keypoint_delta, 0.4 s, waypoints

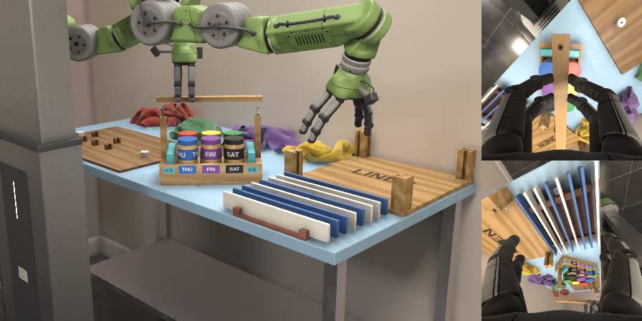R 211 311 1347, -16 94 31, -89 0 -46, 126, tips 18 -74 147, 18 74 147, -18 74 147, -18 -74 147. L -154 299 1706, -1 100 0, -6 0 100, 17, tips 18 14 146, 18 -19 146, -18 -18 146, -18 15 146. Base. Camera 532, 0 27 96, 100 0 0

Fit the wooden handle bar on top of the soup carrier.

R499500500500499500500499500i500500500m500500500r500500500 L502501495504501486501501515t500482492i500526488m500527488r500476489 B500500500
